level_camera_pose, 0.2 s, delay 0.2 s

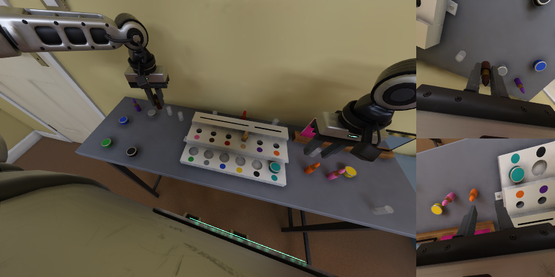R 300 336 189, 0 100 0, -97 0 23, 35. L -181 333 392, 0 100 0, -100 0 0, 18. Base. Head 18 55. Camera 444, 0 82 57, 100 0 0
R575584297500600500403500523035 L455583348500600500400500500018 B500500500 E500500

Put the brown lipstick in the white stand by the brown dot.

R583590293500600500403500523035 L478585337500600500401500511014 E499499
